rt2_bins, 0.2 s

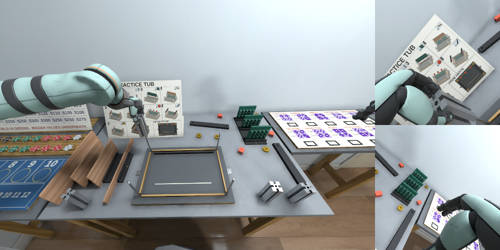R 427 -332 321, -1 0 -100, 100 0 -1, 81, tips 13 -10 103, 18 89 104, 3 90 105. L 491 279 224, 0 1 -100, -98 -19 0, 22, tips 13 -21 104, 19 -57 105, 5 -57 105. Base. Camera 169 18 517, 72 17 -67, 20 -98 -3

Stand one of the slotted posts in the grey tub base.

0 128 128 128 128 128 128 0 128 128 128 128 128 128 128 128 128 127 128 117 128 128 128 231 128 128 128 128 128 128 128 128 128 128 128 128
